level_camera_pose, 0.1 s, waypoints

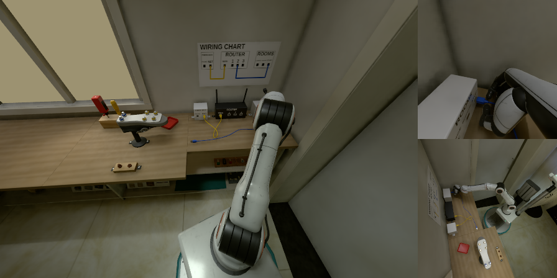R 465 614 849, -1 85 52, 100 0 1, 5, tips 23 48 154, 27 86 156, 9 61 100, -14 59 86, -31 56 78. Base. Camera 1424, 0 71 71, 100 0 0
R616653462499585552600500501005t500500500i500500500m500500500r500500500l500500500 B500500500

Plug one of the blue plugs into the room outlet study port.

R616653463500586552600499501004t501501500i499500500m500501505r500500504l501500504 B500501500
